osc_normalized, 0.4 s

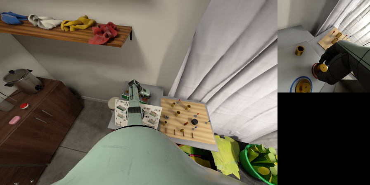R 691 -98 890, 1 -1 -100, -8 -100 1, 31, tips 17 31 148, 31 77 150, 7 84 150, -13 51 67. Base. Camera 103 30 1767, 60 -6 -80, -7 -100 2

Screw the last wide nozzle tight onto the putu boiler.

[-0.006, 0.001, -0.001, 0.003, 0.003, 0.541, 0.30, 0.004, -0.036, 0.000, 0.000, 0.052, -0.001, 0.004, 0.042, -0.004, 0.000, -0.007, 0.025, 0.000, 0.000, 0.000]
